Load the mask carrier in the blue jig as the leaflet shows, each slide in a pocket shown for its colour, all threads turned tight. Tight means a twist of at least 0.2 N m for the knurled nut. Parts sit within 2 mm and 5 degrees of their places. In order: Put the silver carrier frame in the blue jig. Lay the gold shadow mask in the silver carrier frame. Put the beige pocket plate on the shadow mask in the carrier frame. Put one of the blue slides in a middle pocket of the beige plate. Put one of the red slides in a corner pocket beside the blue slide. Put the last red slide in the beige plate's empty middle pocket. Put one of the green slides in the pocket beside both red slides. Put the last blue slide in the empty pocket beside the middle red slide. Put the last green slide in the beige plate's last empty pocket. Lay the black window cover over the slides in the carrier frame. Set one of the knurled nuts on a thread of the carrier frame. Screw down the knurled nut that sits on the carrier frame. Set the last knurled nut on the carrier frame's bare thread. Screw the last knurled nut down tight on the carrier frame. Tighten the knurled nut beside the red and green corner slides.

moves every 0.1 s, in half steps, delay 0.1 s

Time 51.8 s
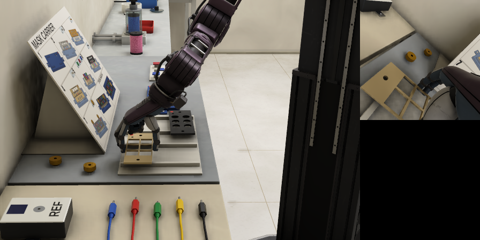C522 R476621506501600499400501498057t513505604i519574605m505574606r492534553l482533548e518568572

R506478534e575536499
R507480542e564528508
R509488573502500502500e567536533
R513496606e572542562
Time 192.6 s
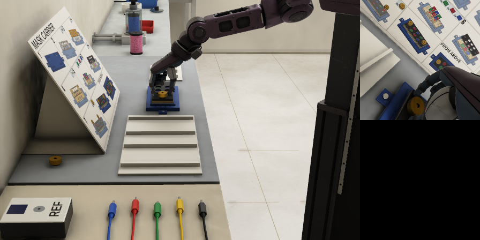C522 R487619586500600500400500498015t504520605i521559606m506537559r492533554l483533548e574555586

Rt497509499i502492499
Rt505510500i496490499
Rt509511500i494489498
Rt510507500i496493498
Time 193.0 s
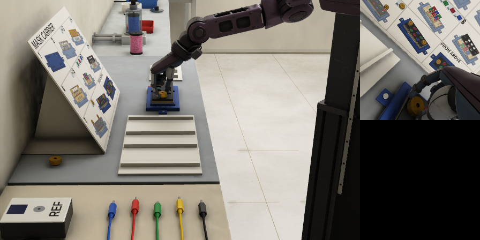C522 R487619586500600500400500498003t498529605i525550605m506537559r492533554l483533548e574555586

Ri496494498
Rt510506499i495494497
Rt510506499i494494497
Rt512506498i494494497
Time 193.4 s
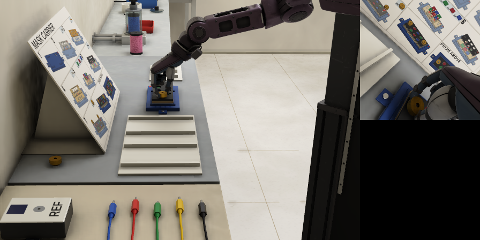C522 R487619586500600500400500498004t500528605i523551605m506537559r492533554l483533548e574555586

Rt513507498i494494497
Rt514508498i494494497
Ri495493498
Rt513510498
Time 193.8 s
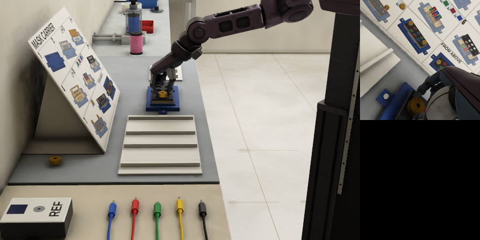C522 R487619586500600500400500497009t504525604i516555605m506537559r492533554l483533548e574555586

Rt509498500i497502500
Rt508495501i498505500
Rt506495501i498505500
Rt498497500i503503500
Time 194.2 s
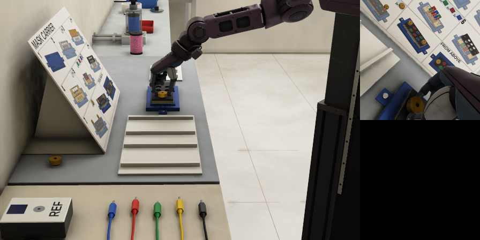C522 R487619586500600500400500498014t512521605i513559605m506537559r492533554l483533548e574555586

Rt489501500i509499500
Rt485505500i514495500
Rt487507499i513493500
Rt495509499i506492499
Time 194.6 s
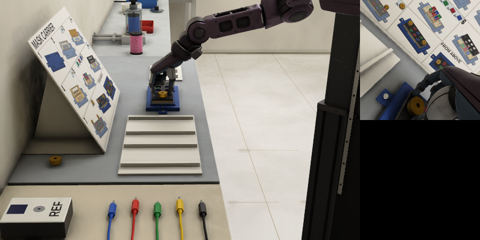C522 R487619586500600500400500498014t501521606i523558606m506537559r492533554l483533548e574555586

Rt503510499i498491498
Rt508511500i494489498
Rt510508500
Rt509507500i495494498
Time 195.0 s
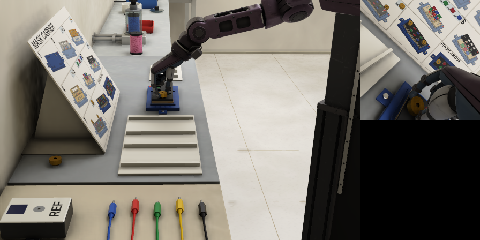C522 R487619586500600500400500498003t499528605i525550605m506537559r492533554l483533548e574555586

Rt509507500
Rt509507499i494495497
Rt511507498i494495497
Rt512507498i493494498
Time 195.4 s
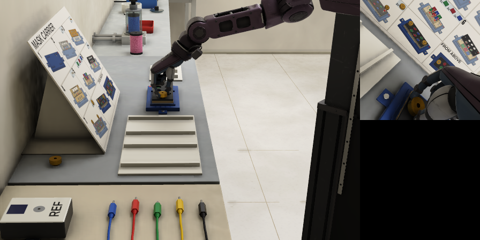C522 R487619586500600500400500498005t501527605i522552605m506537559r492533554l483533548e574555586

Rt513508498i494493498
Rt512509498i495492498
Rt512510498
Rt508499500i497501500
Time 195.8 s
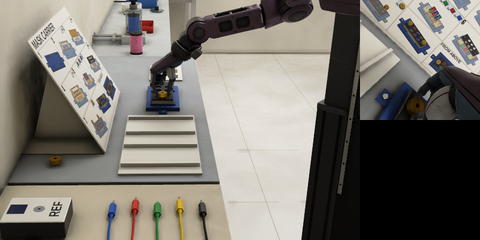C522 R487619586500600500400500498009t505524605i514556606m506537559r492533554l483533548e574555586

Rt507497500i498504500
Rt507495500i499506500
Rt501497500i501504500
Rt493499500i507501500
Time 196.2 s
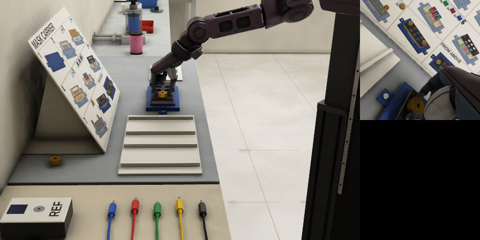C522 R487619586500600500400500498016t513520605i512560606m506537559r492533554l483533548e574555586

Rt486503500i512496500
Rt485507499i514493499
Rt491508499i509492499
Rt500510500i502492499
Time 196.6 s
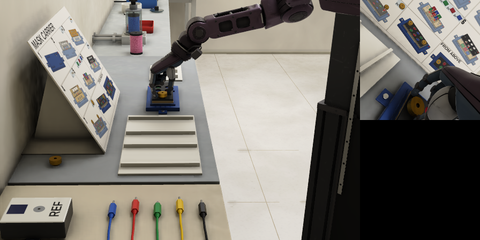C522 R487619586500600500400500498011t498523605i526556605m506537559r492533554l483533548e574555586

Rt506511500i495490498
Rt509511500i494490498
Rt509507500i495494498
Rt509507500i496494498
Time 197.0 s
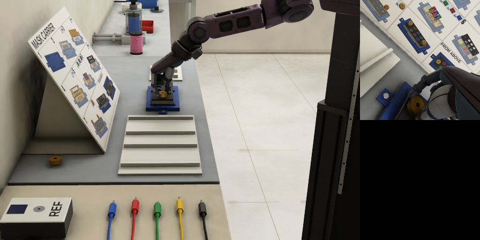C522 R487619586500600500400500498003t499528605i525550605m506537559r492533554l483533548e574555586

Rt509507500i495494498
Rt509507499i495494498
Rt511507499
Rt511508498i495494497
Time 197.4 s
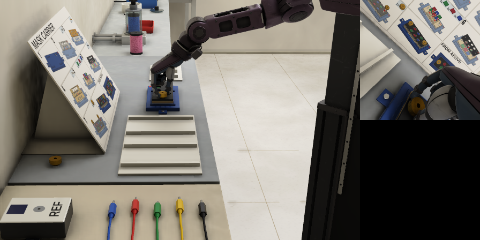C522 R487619586500600500400500498005t500527605i522551605m506537559r492533554l483533548e574555586

Rt511508498i495494498
Rt511509498
Ri496493498
Rt505498500i499503500
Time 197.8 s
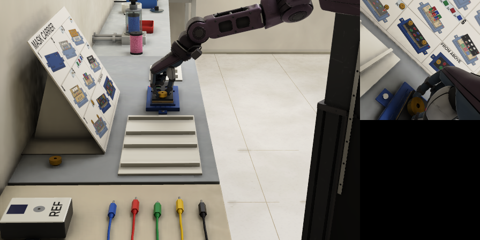C522 R487619586500600500400500498009t504525605i517554606m506537559r492533554l483533548e574555586

Rt504495500i500506500
Rt502496500
Rt497499500i504502500
Rt492502500i508498500
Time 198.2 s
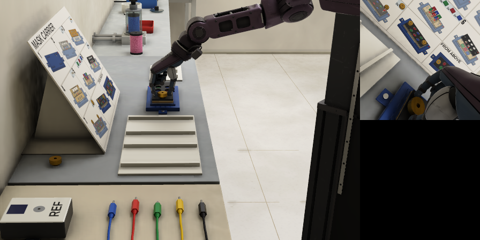C522 R487619586500600500400500498016t507520605i517560606m506537559r492533554l483533548e574555586

Rt490506500i510495500
Rt492507499i507494499
Rt498508499i502493499
Rt505510500i496491499
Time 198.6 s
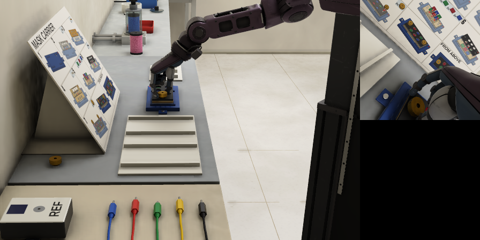C522 R487619586500600500400500498008t496525605i527555605m506537559r492533554l483533548e574555586

Rt509511500i494489498
Rt510507501i495493499
Ri496494498
Rt509507500
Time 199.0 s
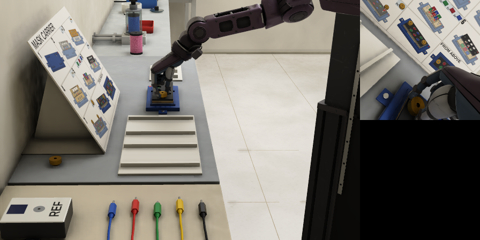C522 R487619586500600500400500498003t499528605i524550605m506537559r492533554l483533548e574555586

hold
Ri497494498
Rt509507499i496495497
hold
Rt510508499
